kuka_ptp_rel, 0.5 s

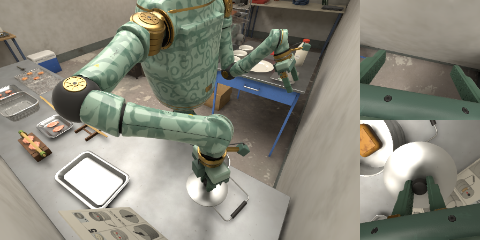R joints 70 77 -87 113 -129 90 -49, 366 -391 202, 0 0 -100, 87 -49 0, 23. L joints 16 2 -7 130 52 -139 60, 449 214 270, 57 1 -82, 0 -100 -1, 110. Torso joints 446. Base. Camera 481 -663 699, -46 60 -66, 81 59 -2

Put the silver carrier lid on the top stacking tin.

R: PTP_REL {A1 3.96, A2 -9.27, A3 -3.03, A4 -0.10, A5 -2.11, A6 2.97, A7 7.93}
R: GRIP(0.0)
L: PTP_REL {A1 0.03, A2 -0.15, A3 0.03, A4 0.15, A5 0.09, A6 -0.31, A7 0.09}
